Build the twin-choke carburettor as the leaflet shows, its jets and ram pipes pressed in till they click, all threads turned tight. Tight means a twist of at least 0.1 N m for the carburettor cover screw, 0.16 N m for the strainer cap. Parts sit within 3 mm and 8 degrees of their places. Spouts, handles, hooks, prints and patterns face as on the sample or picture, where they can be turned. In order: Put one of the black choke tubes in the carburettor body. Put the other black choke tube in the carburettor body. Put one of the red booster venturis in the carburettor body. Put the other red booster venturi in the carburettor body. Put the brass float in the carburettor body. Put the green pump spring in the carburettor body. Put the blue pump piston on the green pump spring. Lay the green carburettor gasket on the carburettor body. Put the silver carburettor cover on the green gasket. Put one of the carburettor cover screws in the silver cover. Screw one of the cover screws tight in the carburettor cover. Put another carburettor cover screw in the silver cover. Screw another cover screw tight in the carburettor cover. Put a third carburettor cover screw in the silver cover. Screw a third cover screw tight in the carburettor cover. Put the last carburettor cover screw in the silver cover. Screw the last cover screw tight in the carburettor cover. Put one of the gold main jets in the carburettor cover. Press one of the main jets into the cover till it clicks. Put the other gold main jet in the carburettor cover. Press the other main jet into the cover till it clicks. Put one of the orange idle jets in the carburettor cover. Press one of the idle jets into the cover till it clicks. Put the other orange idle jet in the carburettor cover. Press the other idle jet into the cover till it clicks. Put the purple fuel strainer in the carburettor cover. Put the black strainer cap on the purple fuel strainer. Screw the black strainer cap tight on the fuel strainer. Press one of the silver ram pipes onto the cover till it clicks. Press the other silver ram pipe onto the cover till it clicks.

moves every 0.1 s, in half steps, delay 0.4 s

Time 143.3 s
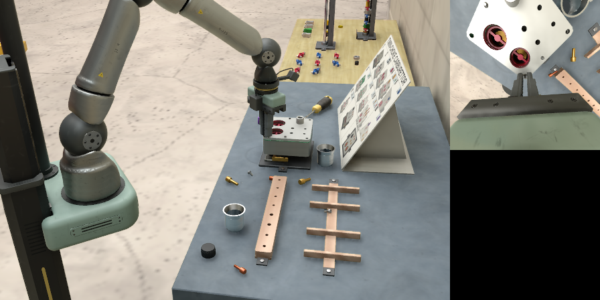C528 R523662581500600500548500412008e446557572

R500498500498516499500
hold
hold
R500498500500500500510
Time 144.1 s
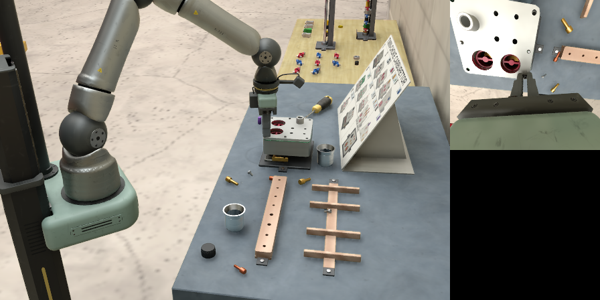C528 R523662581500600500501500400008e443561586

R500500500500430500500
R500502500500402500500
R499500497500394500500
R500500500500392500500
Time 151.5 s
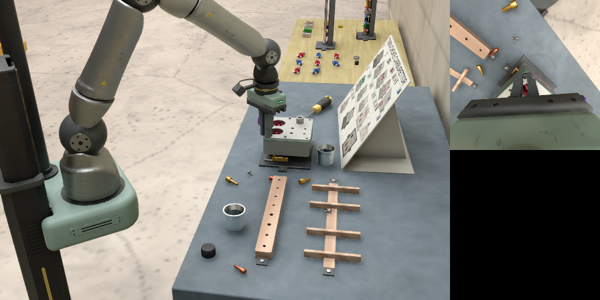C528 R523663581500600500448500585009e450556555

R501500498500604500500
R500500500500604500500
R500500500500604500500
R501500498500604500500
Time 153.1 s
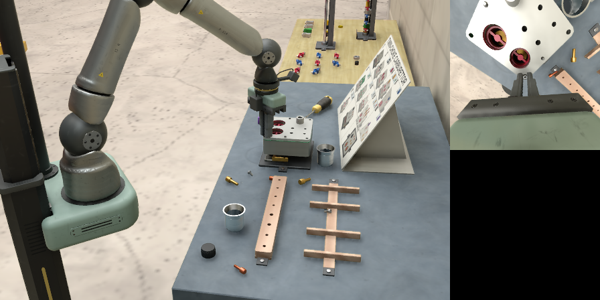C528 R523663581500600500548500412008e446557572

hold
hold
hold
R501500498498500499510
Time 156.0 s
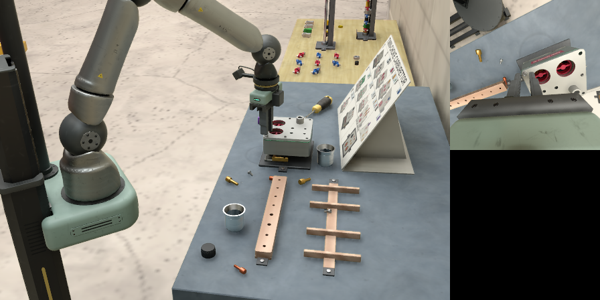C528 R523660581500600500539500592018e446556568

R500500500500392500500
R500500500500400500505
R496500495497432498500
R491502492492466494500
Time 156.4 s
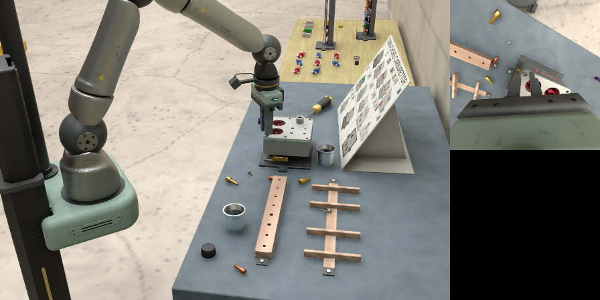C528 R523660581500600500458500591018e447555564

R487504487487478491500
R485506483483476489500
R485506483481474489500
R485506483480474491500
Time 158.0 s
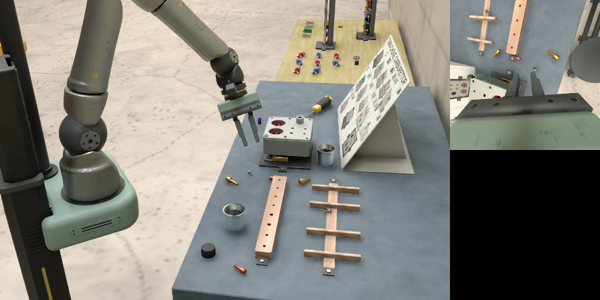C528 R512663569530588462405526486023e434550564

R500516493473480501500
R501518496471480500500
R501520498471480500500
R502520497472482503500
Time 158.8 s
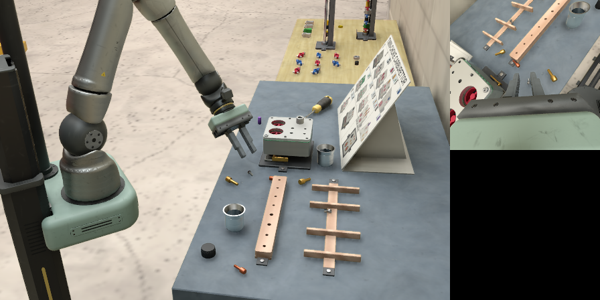C528 R510670566546567442416512447023e439554574

R500516500
hold
hold
hold
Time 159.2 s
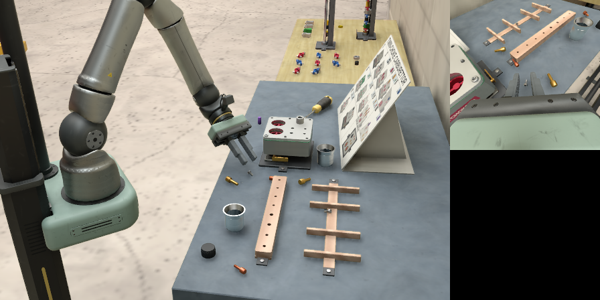C528 R511675566550558436421500439023e444560583

R500512500500512500500
R500522500500522500500
R502522501500516500500
R500516500
R498516499
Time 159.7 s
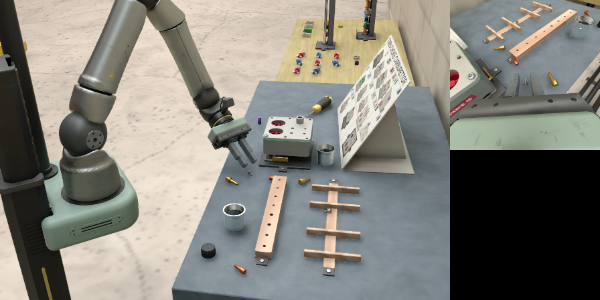C528 R511676566550558436421500438023e446561584

R500514500500500500500
R500510500
hold
hold
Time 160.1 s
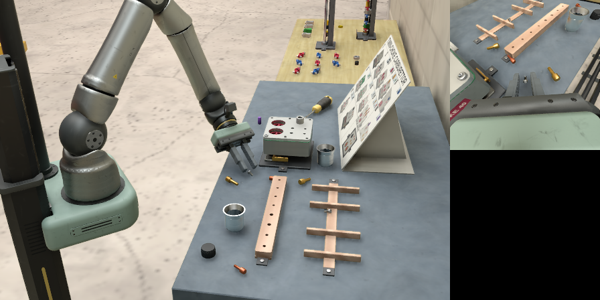C528 R511680565543557431415500447023e450565588

R500498500500500500477
hold
R500500500
hold
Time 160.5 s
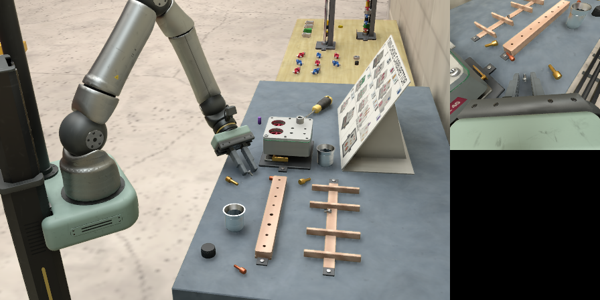C528 R511683565543557430415500447023e451567589

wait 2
R500486500
R499472502503500502500
R499460502515500510500
R501454503522500517500
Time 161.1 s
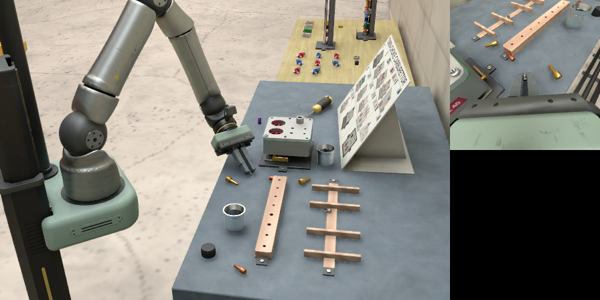C528 R511682565543557430415500447009e451567589

R505456503525500520500
R514462507527498521500
R529470507529498522500
R540476508529498522500
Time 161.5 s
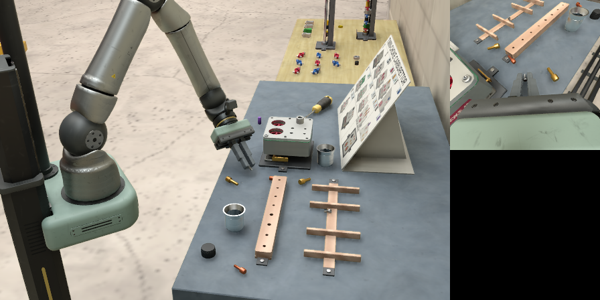C528 R511677566541562433415500447009e447562583

R549478509529498522500
R549478509530496520500
R549480509528496519500
R549480509527498521500
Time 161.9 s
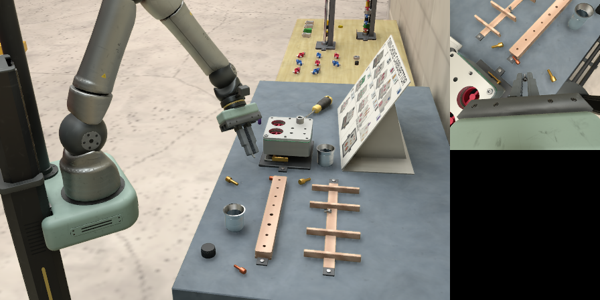C528 R514668567531580449416498446009e442554570

R549480509529498522500
R549480509530498520500
R548480511530496520500
R548478511530496520500
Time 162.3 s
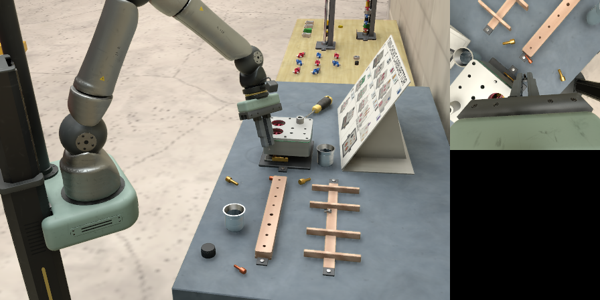C528 R525664569518593468417497444009e446555562

R548476511528498519500
R547476510528498519500
R547478510530498520500
R545482509530498520500
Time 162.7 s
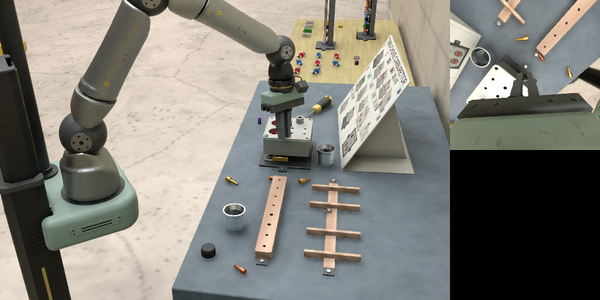C528 R536659571503599490419496442009e456559555

R533502508529498517500
R516522508526498515500
R505530503517500511500
R501530503
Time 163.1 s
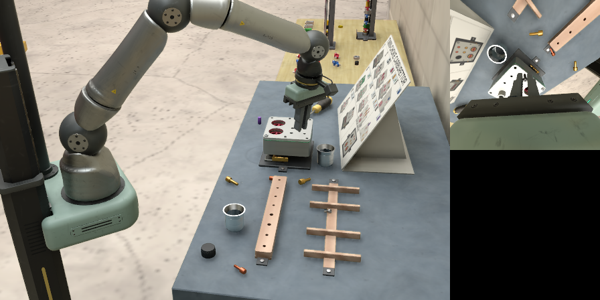C528 R546653573488599512420498440009e469568549

R500518500
hold
hold
hold
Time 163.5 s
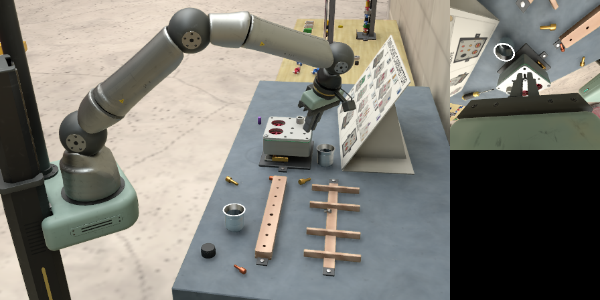C528 R551657575477593530421500438009e478578543

R499504502
R499506502
R499508502
R500510500
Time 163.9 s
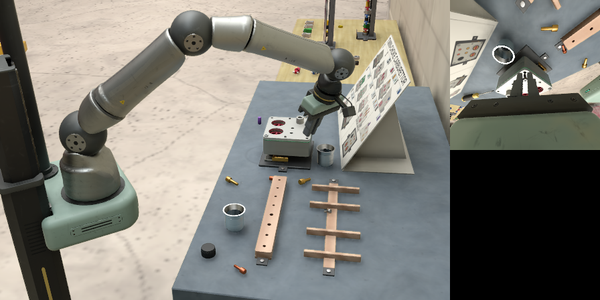C528 R551659575477592530421500439009e479578543

R500510500
R500510500
R500510500
R500508500
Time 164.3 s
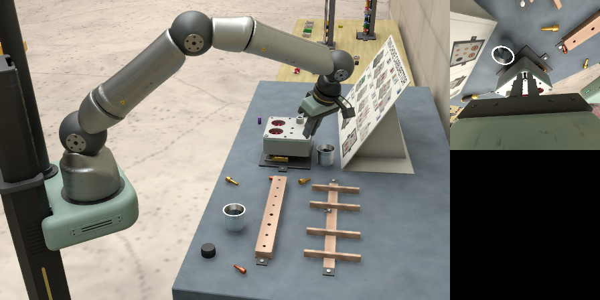C528 R551660575477592530421500439009e479579543

hold
R500502500
hold
hold
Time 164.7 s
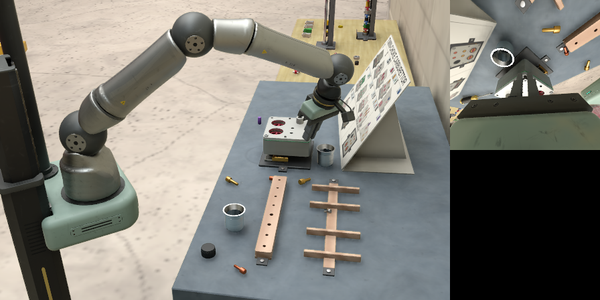C528 R551663575476592530421500439009e480579543

R500502500502500501510
R500502500500500500509
R500500500
hold
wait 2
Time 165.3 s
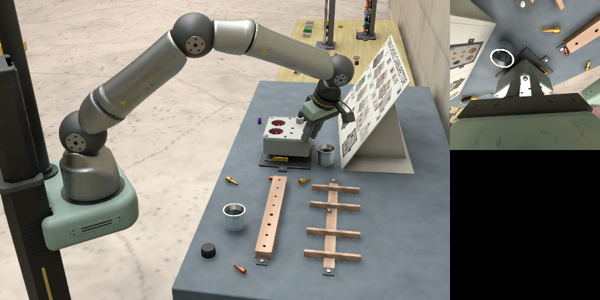C528 R551663575476592531421500439019e480580543

R499496502490500490500
R499494502478500483500
R495496504473500479500
R499502502473500479500
R499502502474500478500
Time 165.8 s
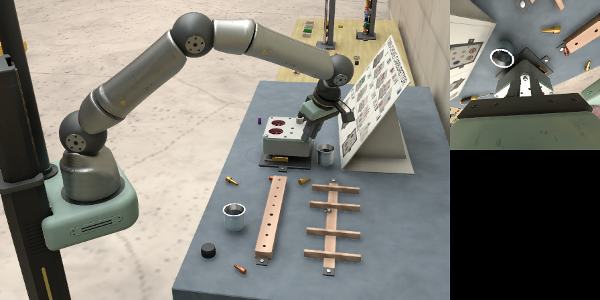C528 R551663575477593530421500439018e480579543

R498500503476492479500
R498500503486454485500
R500500500496416495500
R502500497500400500500
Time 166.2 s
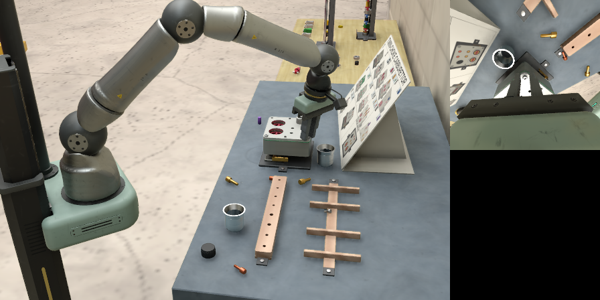C528 R550662575490599512421500439018e473572550

R500500500500396500500
R499500502500398500500
R500502500500402500500e511510462
R499502502500422500500e522524433
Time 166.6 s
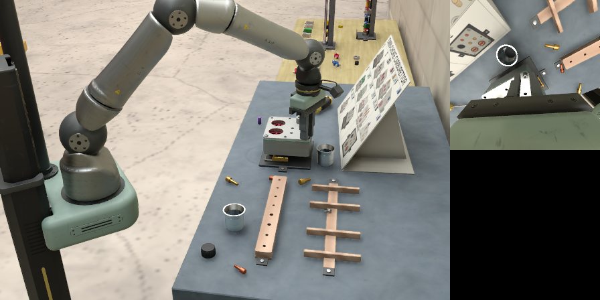C528 R550662576500600500446500416018e470569552

R498502499500448500500e529538411
R502498497500474500500e521532434
hold
hold
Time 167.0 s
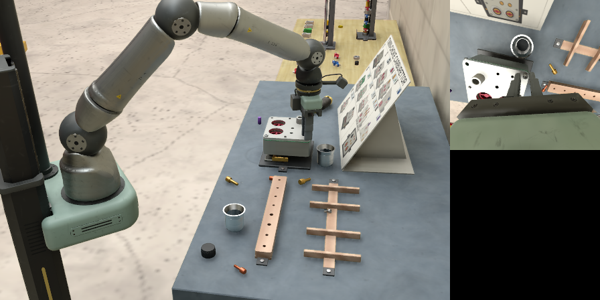C528 R550662576500600500520500402018e472570545

R499500502500500500482
hold
hold
hold
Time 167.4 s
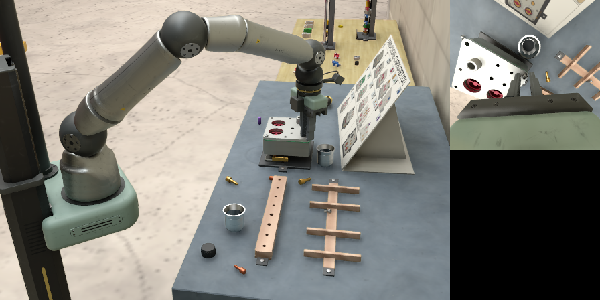C528 R550662575500600500544500410018e475576532

hold
hold
R499500502502544501500
R499500502502588501500
R499500502500602500500
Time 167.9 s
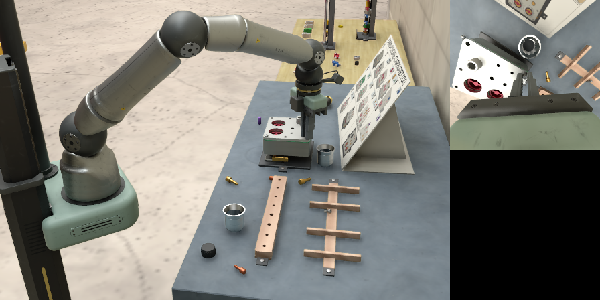C528 R550662575500600500544500410009e475576533

R499500502500604500500
R499500502500606500500
R499500502500604500500
R500500500500604500500
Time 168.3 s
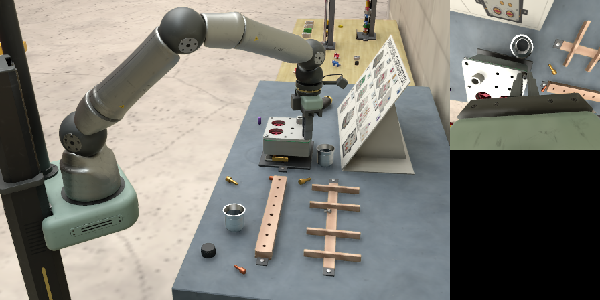C528 R550662575500600500502500400009e475575535

R500500500500604500500
R500500500500604500500
R499500502500604500500
R499500502500606500500
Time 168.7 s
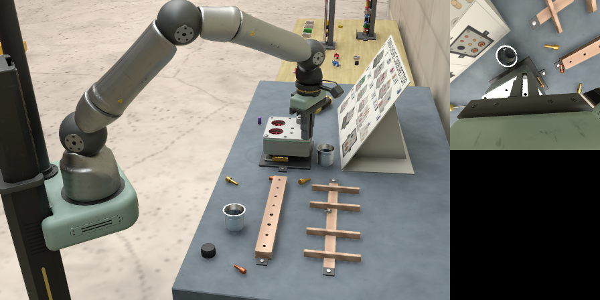C528 R550662576500600500430500429009e472572541

R500500500500606500500
R500500500500604500500
R499500502500604500500
R499500502500604500500
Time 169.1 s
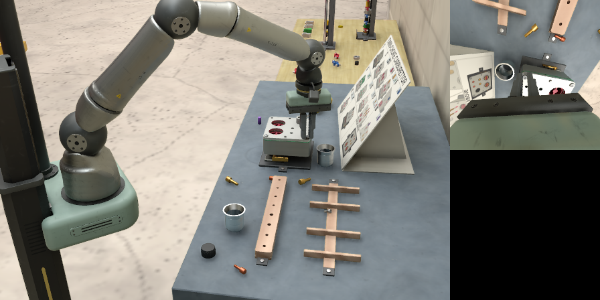C528 R550662576500600500400500501009e471570547

R499500502500604500500
R499500502500604500500
R499500502500604500500
R499500502502604501500
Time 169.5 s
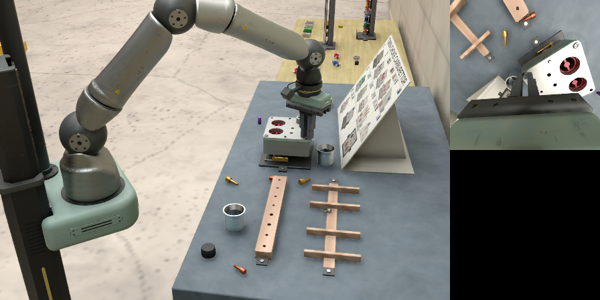C528 R550662576500600500431500573009e469569554

R499500502502604501500
R499500502500604500500e497500519
R499500502500604500500
R499500502502604501500
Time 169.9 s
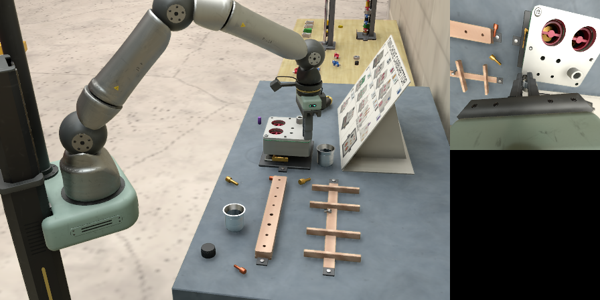C528 R550662575500600500504500600009e468568560

R499498502502606501500
R499498502500604500500
R499498502500604500500
R499498502500604500500
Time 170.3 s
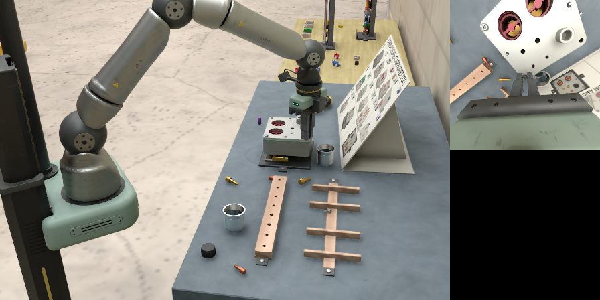C528 R550662575500600500574500567009e467568564

R499498502500604500500
R499498502500604500500
R499498502500604500500
R499498502500606500500
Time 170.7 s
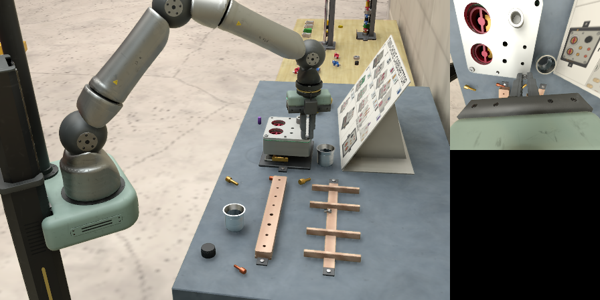C528 R550663575500600500600500493009e466569570

R499498502500602500500
R499498502500580500500
R499498502500558500500
R499498502500548500500
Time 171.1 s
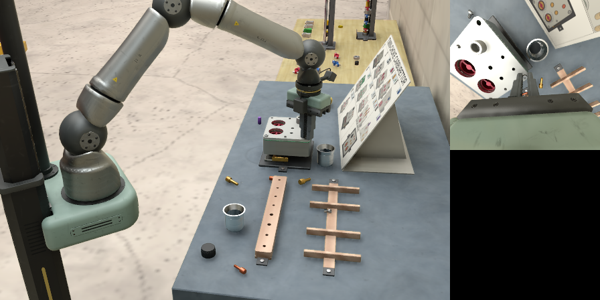C528 R550663575500600500564500424009e466571576

R500500500500546500500e499514526
R500498500500534500500e496522541
R499498502500516500500
hold
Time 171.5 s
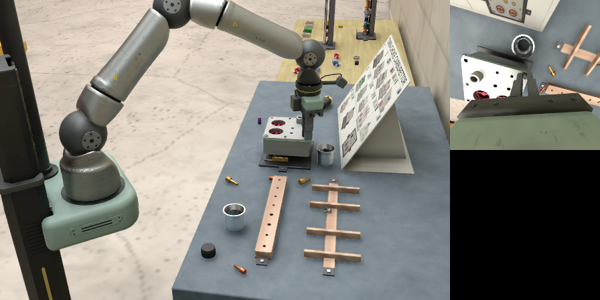C528 R550663575500600500513500401009e465573581

hold
R500498500500498500510
R500498500500498500509
hold
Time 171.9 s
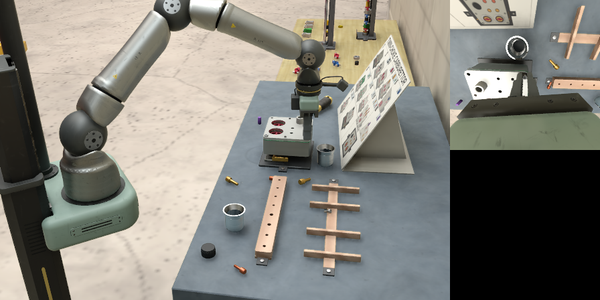C528 R550663576500600500492500400009e465576588

hold
R500500500500492500500
R500500500500454500500
R500500500500412500500
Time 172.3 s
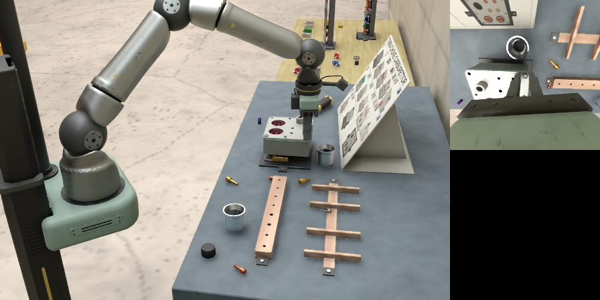C528 R550662576500600500493500400018e465576588

R499500497500394500500
R498502499500392500500
R500500500500392500500
R500500500500392500500
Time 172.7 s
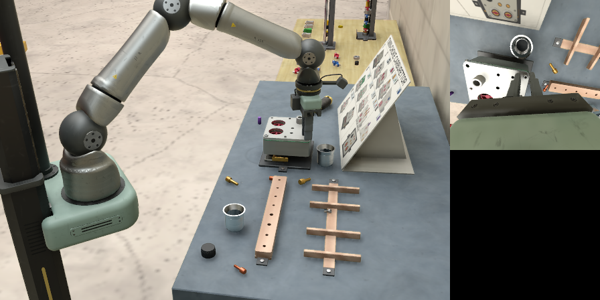C528 R550662576500600500517500401018e465575586

R502498501500392500500
R500500500500392500500
R500500500500392500500
R500500500500390500500
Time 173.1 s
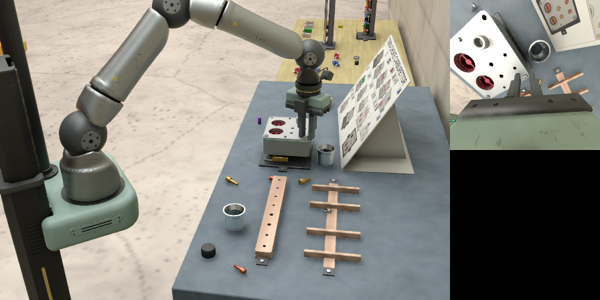C528 R550662576500600500584500446018e465572580

R500500500500392500500
R500500500499392502500
R500500500499392502500
R500500500502392501500
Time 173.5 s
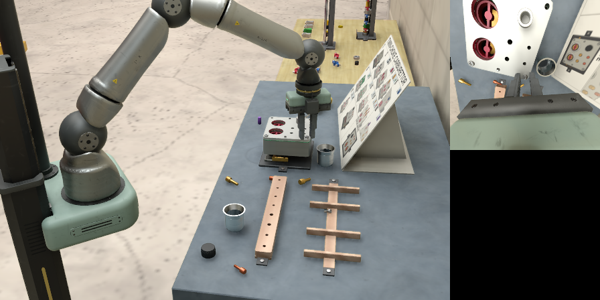C528 R550662576500600500597500526018e466570573

R500500500502392501500
R500500500500392500500
R500500500500392500500
R500500500500392500500
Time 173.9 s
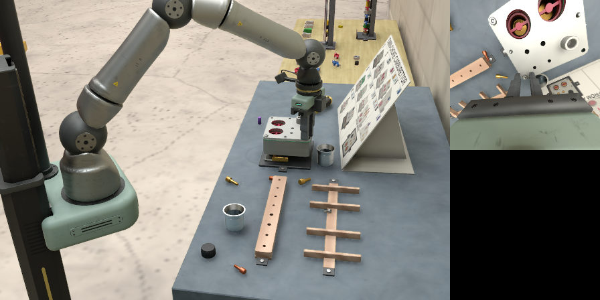C528 R550662576500600500546500589018e467569567

R500500500500392500500
R499500502500392500500
R500500500502392501500
R500500500502392501500
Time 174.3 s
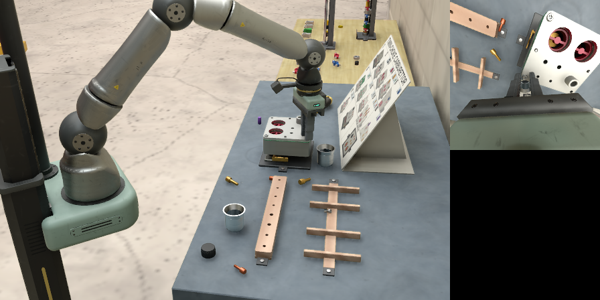C528 R550662576500600500466500594018e468569561

R500500500500390500500
R500500500500392500500
R500500500500392500500
R500500500501392498500
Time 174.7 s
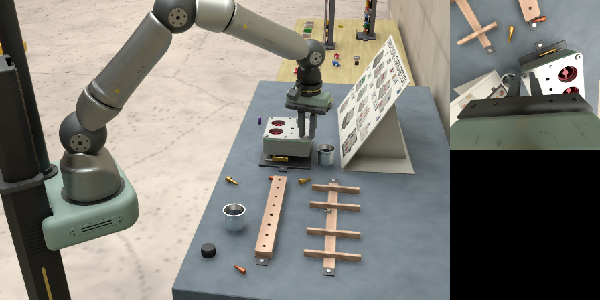C528 R550662576500600500408499538018e469569555

R498500499500392500500
R500502500500392500500
R500500500500392500500
R500500500500390500500
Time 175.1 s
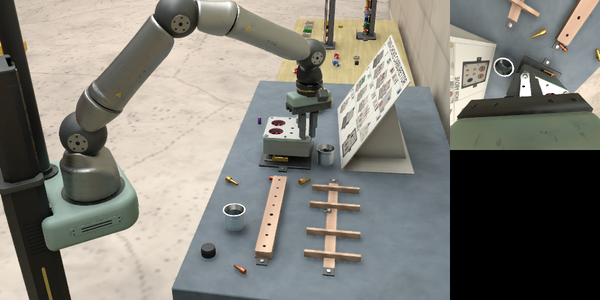C528 R550662576500600500410500457018e471570549

R500500500500392500500
R500500500500396500500
R500500500500420500500
R500502500502448501500e515522457
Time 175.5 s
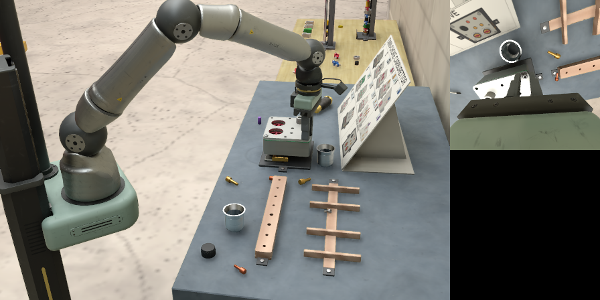C528 R550662576500600500470500404018e472571543

R500500500502474501500e515522457
hold
hold
R500502500500500500482
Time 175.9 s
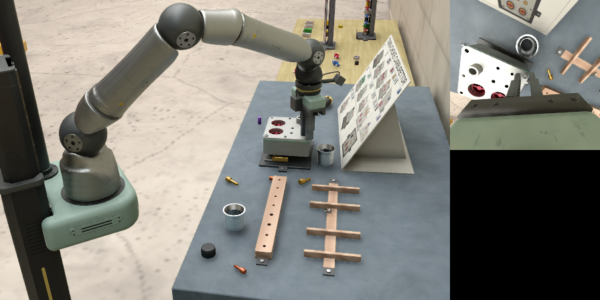C528 R550662576500600499537499407018e474573538

hold
hold
hold
hold
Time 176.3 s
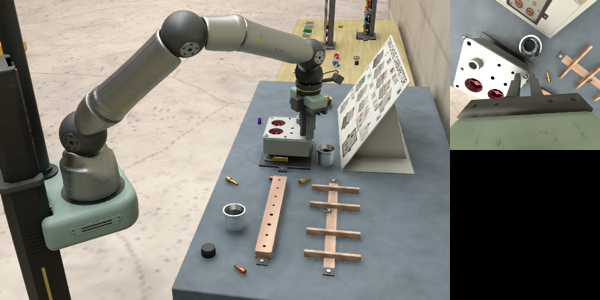C528 R550662576500600500544500410013e475576533

hold
R499500502500544500500
R499500502500590500500
R499500502500604500500
R499500502500604500500
R499500502500604500500
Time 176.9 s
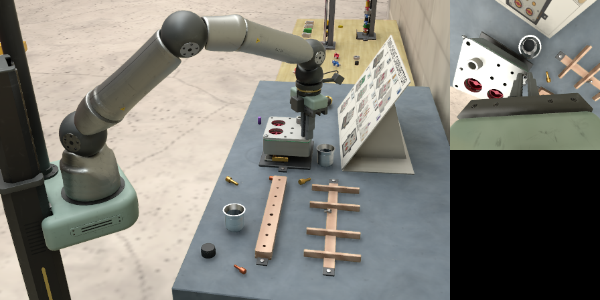C528 R550662575500600500540500408009e475576533

R500500500500604500500
R500500500500604500500
R499500502500604500500
R499500502500604500500
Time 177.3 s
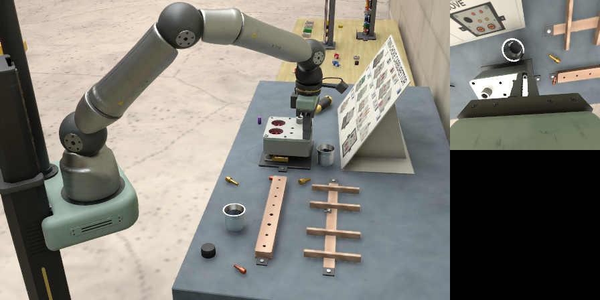C528 R550662576500600500463500407009e473573538

R499500502500606500500
R500500500500604500500
R500500500500604500500
R499500502500604500500
